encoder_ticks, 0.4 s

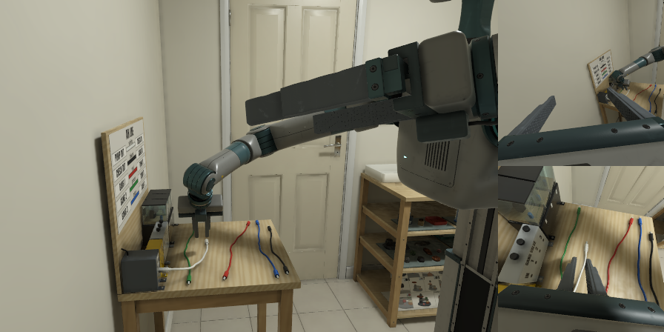R joints 67 35 -85 89 -128 107 143, 635 -337 924, 1 -53 -85, -100 -1 0, 22. L joints 28 43 26 136 -90 84 -6, 513 300 1349, 69 -68 -23, -72 -68 -16, 128. Torso joints 830. Base. Camera 613 656 1380, -13 -96 -23, -99 13 0
2815,2441,1080,3060,597,3271,3673,22,2367,2540,2346,3599,1026,3001,1974,128,830,0,0,2048

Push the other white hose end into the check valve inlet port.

2801,2462,1082,3043,610,3264,3708,22,2368,2541,2346,3599,1026,3001,1974,128,830,0,0,2048
